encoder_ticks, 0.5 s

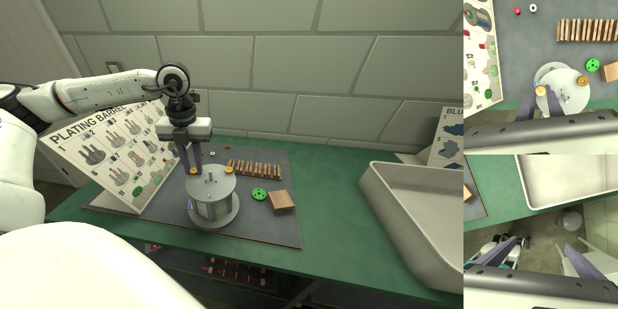R joints -12 130 27 103 -49 90 -153, 384 -348 290, 0 0 -100, 0 -100 0, 128. L joints 114 73 -101 118 -78 97 -105, 375 331 159, 0 0 -100, 49 -87 0, 25. Torso joints 369. Head 32 38. Camera 143 46 490, 67 42 -62, 53 -85 0
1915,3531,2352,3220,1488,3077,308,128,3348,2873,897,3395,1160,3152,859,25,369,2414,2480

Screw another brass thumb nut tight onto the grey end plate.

1913,3533,2353,3219,1489,3077,308,128,3338,2875,899,3396,1154,3147,799,1,369,2414,2480
